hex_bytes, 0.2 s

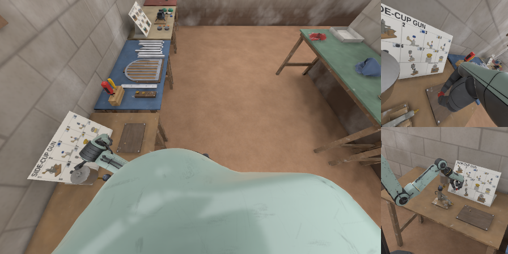R -486 726 257, 0 100 1, -61 -1 79, 1, tips 20 43 148, 22 71 150, 8 54 75, -13 51 67. Base. Camera 942, 0 87 49, 100 0 0

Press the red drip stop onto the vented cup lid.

96B72F656800800800FF1800800800800800800800800800800800800800800800
